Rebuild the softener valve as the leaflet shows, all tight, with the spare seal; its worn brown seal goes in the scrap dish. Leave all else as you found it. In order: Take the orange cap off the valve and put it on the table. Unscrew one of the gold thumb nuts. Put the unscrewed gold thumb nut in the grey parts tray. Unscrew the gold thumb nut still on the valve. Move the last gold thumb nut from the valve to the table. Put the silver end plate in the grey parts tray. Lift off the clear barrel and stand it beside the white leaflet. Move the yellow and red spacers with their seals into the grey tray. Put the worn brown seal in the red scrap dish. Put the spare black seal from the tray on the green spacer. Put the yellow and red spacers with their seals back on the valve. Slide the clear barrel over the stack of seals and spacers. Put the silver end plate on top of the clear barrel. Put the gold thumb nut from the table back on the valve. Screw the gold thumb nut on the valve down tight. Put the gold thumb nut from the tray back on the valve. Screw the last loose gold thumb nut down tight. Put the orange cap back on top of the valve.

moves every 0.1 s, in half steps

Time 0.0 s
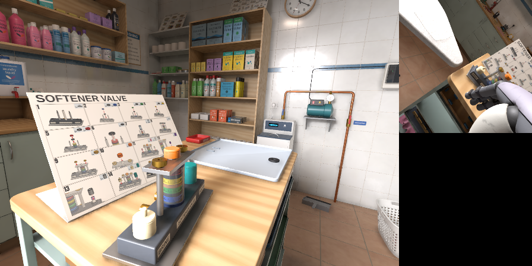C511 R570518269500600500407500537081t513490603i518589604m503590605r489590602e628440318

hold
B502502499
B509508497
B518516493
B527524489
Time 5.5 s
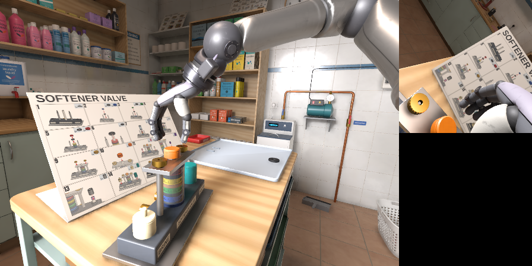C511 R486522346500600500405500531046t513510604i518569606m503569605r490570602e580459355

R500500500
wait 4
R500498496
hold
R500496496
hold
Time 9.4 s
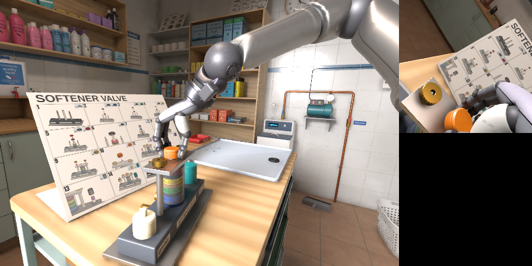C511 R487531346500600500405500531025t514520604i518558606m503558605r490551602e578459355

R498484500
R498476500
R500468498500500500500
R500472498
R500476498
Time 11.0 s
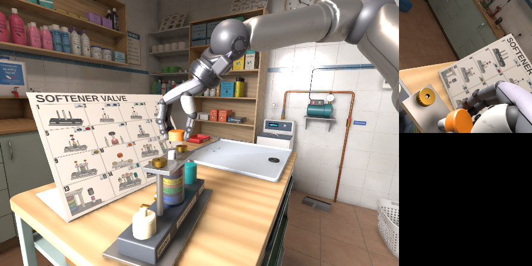C511 R490521344500600500402500518026t512519604i517557606m503558605r490551602e585463358

R573564461500424500500t501519495m501493498e565610558
R581582457500416500500t502519495i499488496e567614548
R582590453500414500500m501494498
R578594453500416500500t503519495i499488497
R567594462500428500500
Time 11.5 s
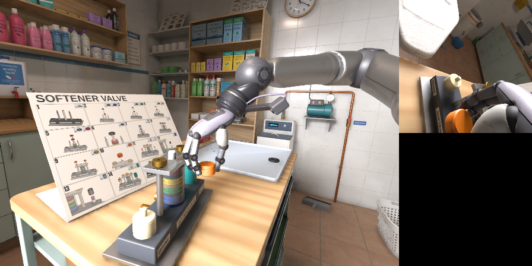C511 R507537336500600500408500462026t511518604i518557605m504558605r490551602e598486368

R554594469500442500500t503518495
R536594479500462500500
R521592486500476500500
R509586493
R504576496
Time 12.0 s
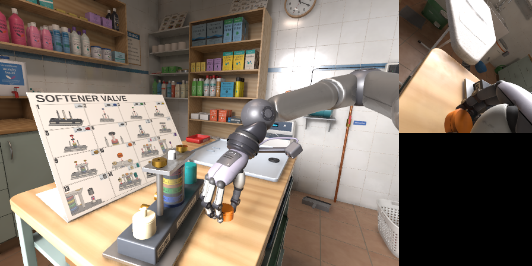C511 R514557332500600499422500437027t512518604i518557606m504558605r490551602e599494370

R502558498
R500540498t502514497i499491497m500495498
R500522498t501505499i500497499m500498499
Rt500499500i500501500m500501500r500501500
Rt500498500i500502500m500502500r500503500
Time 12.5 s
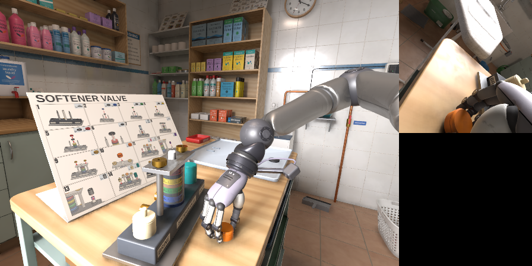C511 R514565332500600500422500437029t513517604i518558606m504559605r490551602e596494370

Rt500497500i500503500m500504500r500504500
Rt500496500i500504500m500505500r500505500
Rt500493500i500510500m500508500r500513500
Rt500495500i500508500
Rr500511500
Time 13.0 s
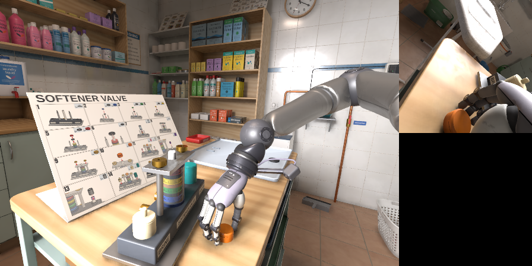C511 R514565332500600500422500437042t512511605i518566606m504566605r490561602e596494370

Ri499501499
Rt500501500
Rt500501500
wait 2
R498484498
R498466498r500498500
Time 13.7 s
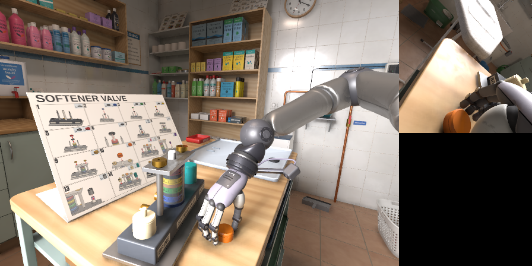C511 R514565332500600500422500437045t512511604i517568605m504568605r490568602e596494370

R498440498500504500500t501506500i500497500m500498500
R496422498500512500500t500502500
R490408499500526500500t500506499i500496500
R482402500502542500500t500499500i500499500m500499500
R476400500502562498500e505474492
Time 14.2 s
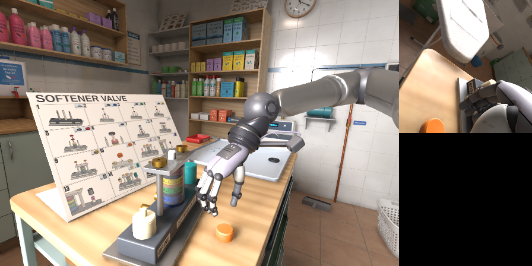C511 R513550332500600500415500447037t513515604i517565605m504566605r490567602e601492369

R470400499500578498500e493464493
R466400501500588500500e481452492
R462400501500594502500e465436489
R462398499500596502500e452418480
R462400499500596502500e440412475
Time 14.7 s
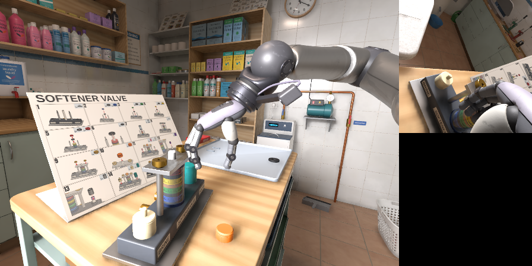C511 R507529333501600500400501504040t513513604i517565605m504566605r490567602e596481367

R462408499500596502500e433404464
R462420499500596502500
R462444499500596502500
R462466497500596500500
R462484497500596500500e410426432
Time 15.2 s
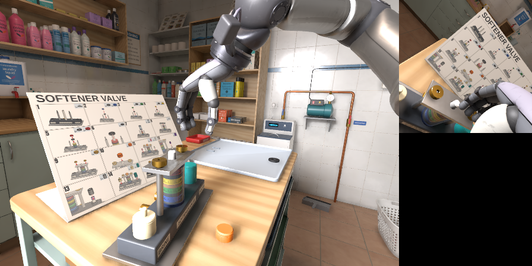C511 R499514333500600500425500567040t513513604i517565605m504566605r490567602e581461357

R462494499500596500500e406442432
R462498501500594502500e404456432
R464500501502594502500e404466432
R464498499502594500500e406478432
R464500499502594500500e407486428
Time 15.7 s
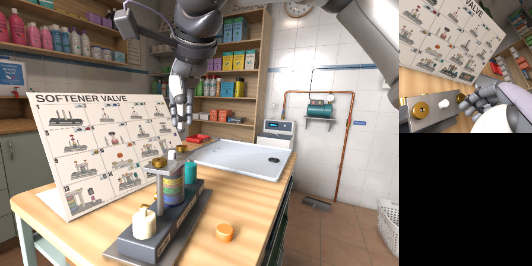C511 R491514333500600500484500599040t513513604i517565605m504566605r490567602e561451343

R464500499500594500500
R466506499500590500500
R470520501500578500500
R476538500502564500500
R484544499502542500500
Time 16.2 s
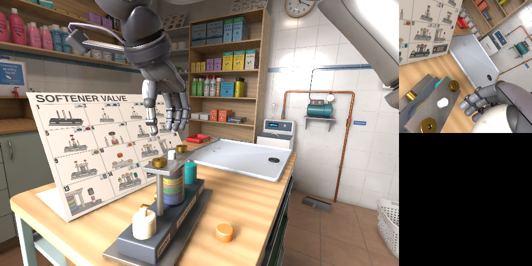C511 R484516334501600499544500590040t513513604i517565605m504566605r490567602e544453331

R490542499502526500500e468522499
R496526498
R500514498
hold
hold
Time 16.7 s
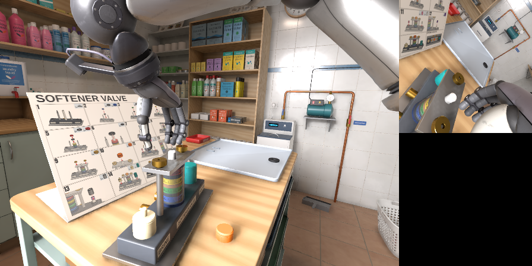C511 R483522334501600500554500584040t513513604i517565605m504566605r490567602e540456331

hold
R502508500
R502520500500500502500
R502534500
R502542500
R502538498
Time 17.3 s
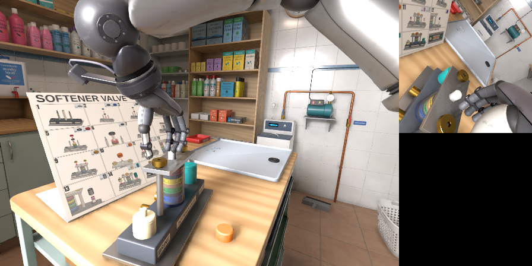C511 R483527334500600500554500584040t513513604i517565605m504566605r490567602e539457331

R502532498
hold
R500508498
hold
Rt500504500i500496500m500496500r500496500
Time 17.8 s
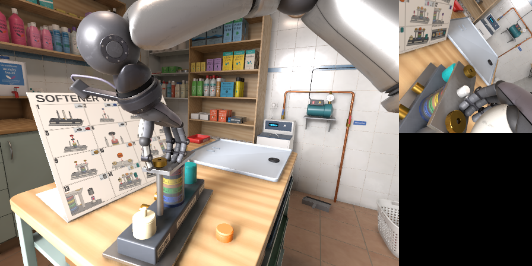C511 R483531334500600500554500584040t513513604i517565605m504566605r490567602e538458331

Rt500505500m500495500r500495500
Ri500496500m500495500r500495500
Rt500504500i500496500m500495500r500494500
Rt500504500i500496500m500495500r500494500
Rt500504500i500496500m500495500r500494500
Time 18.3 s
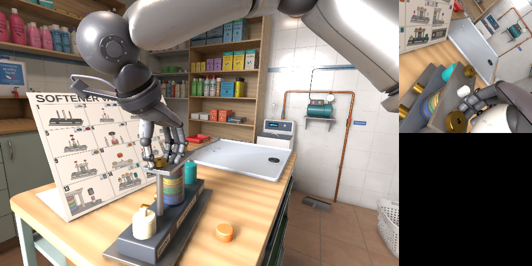C511 R483531334500600500554500584027t513519605i517559605m504559605r490559602e538458331

Rt500504500i500496500m500495500r500494500
Rt500505500i500496500m500495500r500494500
Rt500499500i500501500m500495500r500494500
Rt500499500m500495500r500494500
Rt500507498i500496499m500499499r500498500
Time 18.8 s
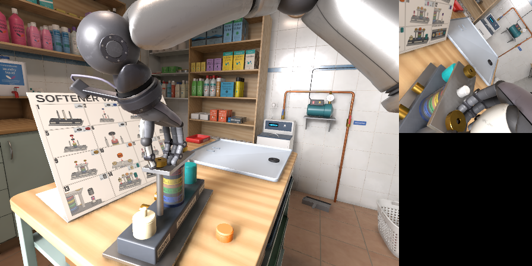C511 R483531334500600500554500584023t513520605i517558605m504553606r490550603e538458331

Rt501518495i500491498m500497498
Ri500491498m500497498
Rt501517495i500491498m500495498
Rt501517495i500490497
hold
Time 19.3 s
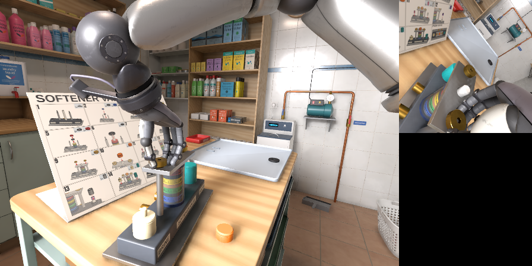C511 R483531334500600500554500584019t513523604i518556605m503552605r490549603e538458331

hold
R502498502500456500500t502518494i499489497e523492516
R502498502500412500500
R502498502500376500500e570478548
R502498504500366500500t502521493i500488497m500495498
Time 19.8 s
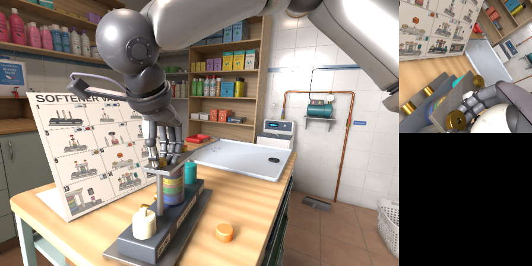C511 R483531334500600500519500598018t513523604i517556605m503552605r490549603e543455335

R500500504500362500500t502524492i500486496m500494498e591496572
R500500504500360500500t502524491
R498500502500360500500t502525491e600530590
R498500502500360500500i499486495
R498500500500360500500
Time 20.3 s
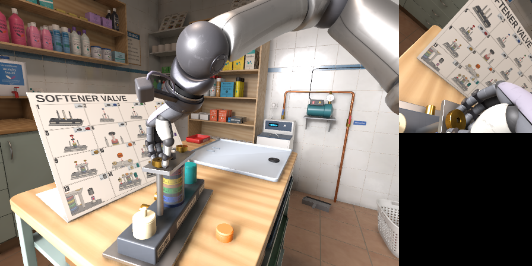C511 R483531334501600500429501570017t513524604i518556605m503551605r490549603e562458351

R498500500500362500500e582574583
R498500500500368502500
R496500500498376502500e540586563
R496500500498382502500e517590553
R496500498498382502500
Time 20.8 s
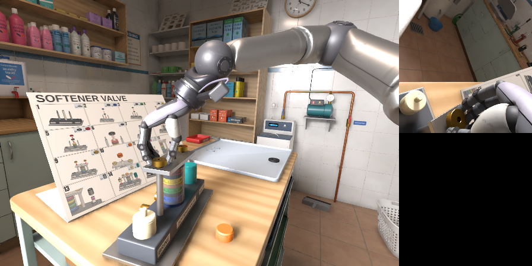C511 R483531335501600500401501485017t513524604i517557605m503551605r490549603e574474365

R496500498500378502500
R496500498500372502500
R496500496500366500500
R498500496498362500500e407544494
R497500494498360500500t501522491i500483494
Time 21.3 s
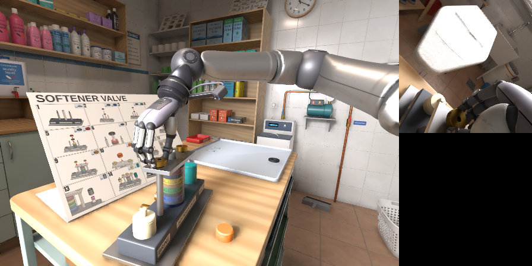C511 R483531335500600501450501413017t513525604i517557605m503552605r490549603e564486368

R499500494498358500500
R499500494498376500500t501513496i500490497m501497499
R499500494500416500500t501502500i499498500m500499500
Rt501499500i499501500m500501500r500501500
Rt500498500i499503500m500503500r500503500
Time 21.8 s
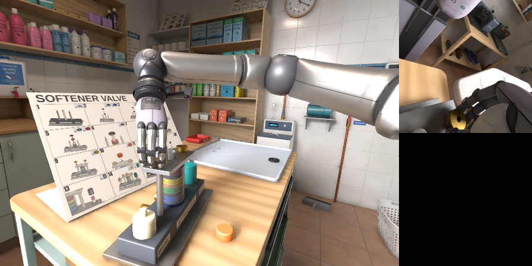C511 R482531334500600499523500403019t514523605i518558605m503552605r490550603e547489363

R502500498t500497500i500504500m500504500r500505500
Rt500494500i500506500m500509500r500509500
Rt499493500i500506500m500510500r500512500
R500498498500500500500i500502500m500507500
Ri500499500
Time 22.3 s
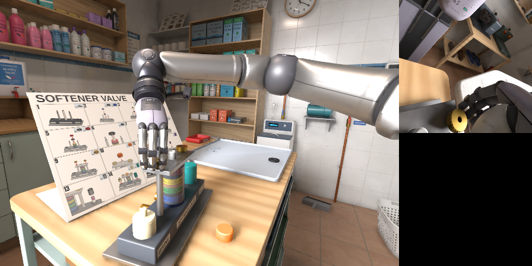C511 R482531334500600500524500403035t513516604i518565605m503563605r490562603e547489363

Rt500499500
R502498496500516500500m501500500
R502498496500554500500e544500522
R502498498500594500500
R502498498500622500500
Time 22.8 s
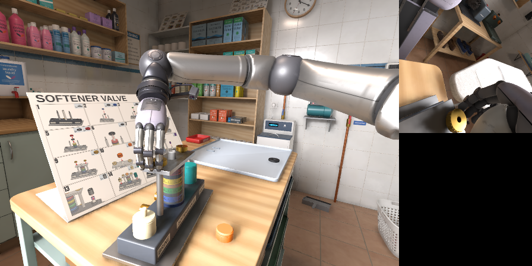C511 R482531334500600500501500400036t513515604i518563605m504563605r490564603e552489365

R502498498500632500500
R502496496500634500500e598474517
R502496496498630500500
R502496496498624502500
R502498496498616502500
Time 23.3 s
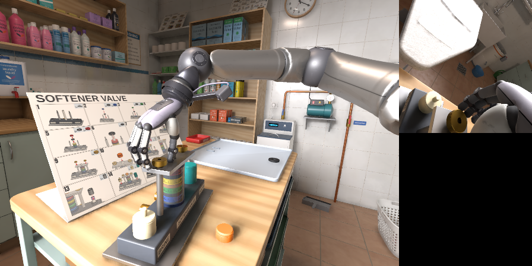C511 R483531334501600501420501440036t513515604i518563605m504563605r490564603e571482368

R499498494498608502500e526432474
R499498494498604502500
R498498496498604502500e490428459
R500498498500608500500
R498498498500616500500e455428440
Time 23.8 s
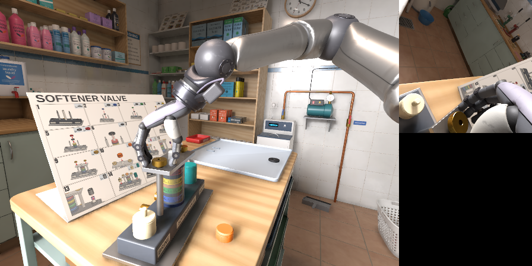C511 R483531334501600500401501511036t513515604i518563605m504563605r490564603e572467361

R498496500500624500500
R498498500502630502500
R498498500502634502500e412450415
R500498498502634502500
R500498498502634502500e407484422
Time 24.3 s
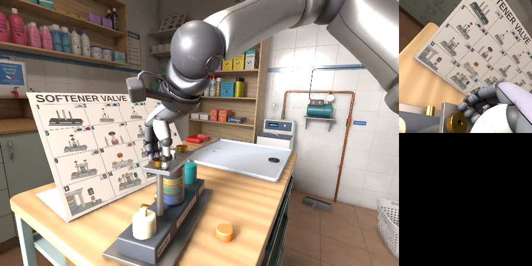C511 R483531334500600499448501586036t513515604i518563605m504563605r490564603e557455345

R500498498502634500500
R500500498500634500500t500505500i500495500m500495500r500494500e414512437
R502500498500634500500
R502500496500616500500t500505500i500495500m500495500r500494500e435526464
R502498496502576500500t500504500i500494500m500495500r500494499
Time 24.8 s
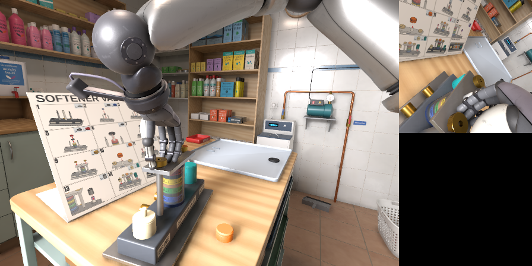C511 R483531334500600500539501592027t513519604i518558605m504559605r490558603e540457332

R500498498500538500500t500504500i500495500m500495500r500494500
R502498498500512500500t500504500i500494500m500495500r500494500
R502498498t500502500i500497500m500499500r500495500
Rt501511497i500493498m500497499
R500500498500496500500t502521493i499488495m500495497
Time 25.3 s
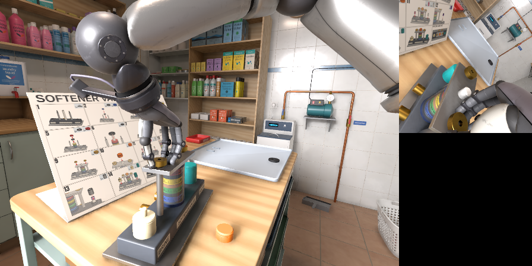C511 R483531334500600500554500584021t513521605i518555606m504555606r490550602e537458331

R500500498500464500500m500494497
R502498498500422500500i499488496m500493497r500498500e540482523
R502498498500386500500t501517495m500493498
R502498498500368500500t500516495i500489497m500494498e579480555
R502498498500362500500t499515495
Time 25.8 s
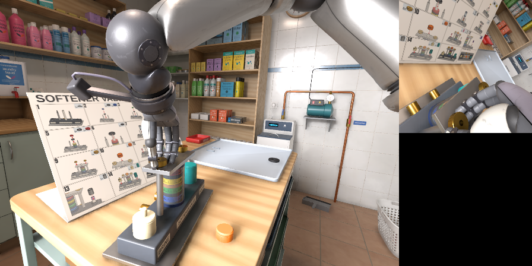C511 R483531334500600499504501600018t514523604i518554605m503554605r490548602e545455336

R502498498500360500500i500490497e595504578
R502498498500360502500t499515496m501495499
R502498498500362502500e600540592
R504498498500362502500t498515496
R504498500500362500500i499491497
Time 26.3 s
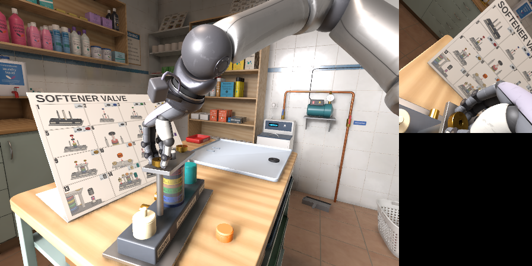C511 R483531334501600499419501558018t514523604i518554605m504555606r490548602e565459353

R502498500500366502500t498514496m500495498e569580576
R502498500500374502500
R502498500500380502500e526596562
R500498502500382502500
R500498502498380500500
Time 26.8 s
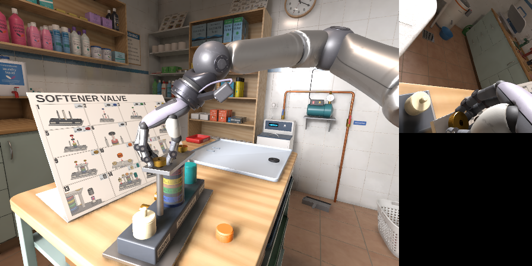C511 R483531334501600501404501472018t513524604i518554605m503555606r490548602e574476366

R500498502498374500500
R500498502498366500500
R500498502496362500500e418550499
R500498502496360500500
R498498500496360500500
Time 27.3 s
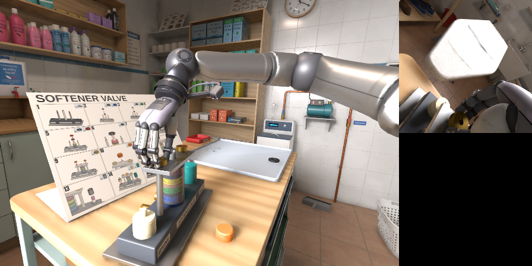C511 R483531334500600501465501406018t514524604i518555605m503556606r490548602e561487368

R498498500496370500500t499509497i499492498m500495498
R498498498498408500500t500502500i500498500m500498500
Rt500499500i500501500m500501500r500501500
R500498498t500498500i500502500m500503500r500503500
R502498498500496498500t499497500i500503500m500504500r500504500
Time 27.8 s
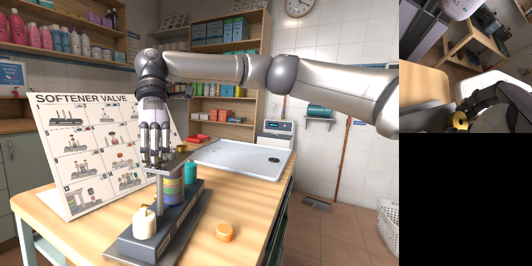C511 R483531334499600500524500403022t515522605i518557606m503557606r490549602e548489363

Rt499496500i500504500m500505500r500506500
Rt499494500i500506500m500506500r500510500
Rt499495500r500511500
Rm500502499r500509500
hold
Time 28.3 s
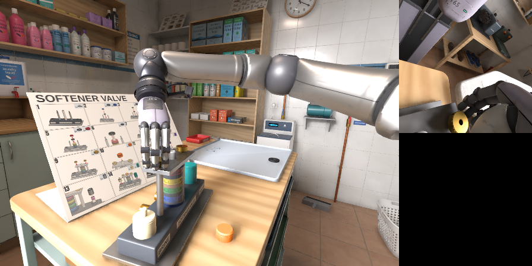C511 R483531334500600500524500403035t513516605i518563606m503564606r490562602e547489363

Rt499499500
hold
R500498498500510500500i499499499
R500500498500546500500
R500500498502586500500e571496530
R502498498502616500500
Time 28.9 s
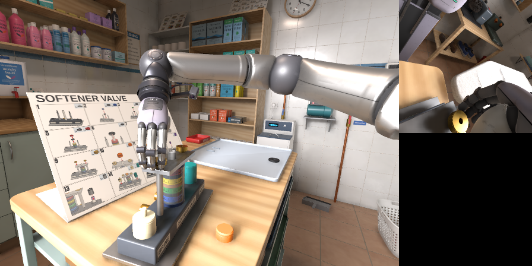C511 R483531334500600500504500400035t513515605i517563605m503563605r490564602e552488365

R502496496500628500500
R500496496498632502500
R499498494498632502500e587466508
R499498494498626502500
R499496494498618502500
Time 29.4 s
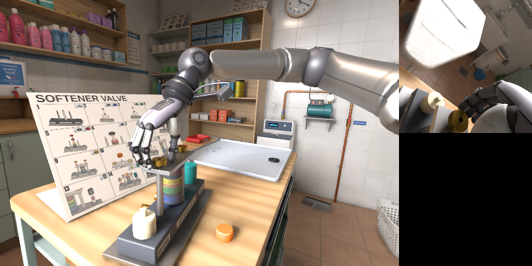C511 R483531334501600501423501437035t513515605i517563605m503563605r490564602e571482369

R499496494498610502500e530436475
R500496496498606502500
R500498496498606500500
R498498498500608500500e476426450
R498498498500616500500
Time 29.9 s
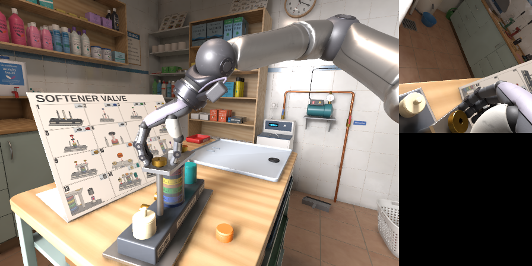C511 R483531334501600500400501508035t513515605i517563605m503563605r490564602e573468361

R496498500500624502500
R498498500500630502500e423436422
R498498500502632502500
R498498498502634500500e406464416
R498498498502634500500
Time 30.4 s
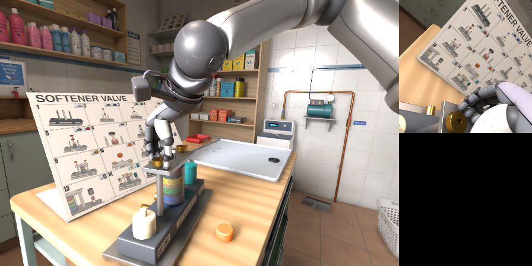C511 R483531334500600499445501584035t513515605i517563605m503563605r490564602e558455346

R498498496502634500500e407496426
R500498496502632500500t500505500i500496500m500495500r500495500
R502500496502632500500e419520447
R502500498500622500500t500505500r500495500
R500500498500586500500t500505500i500496500m500495500r500495500
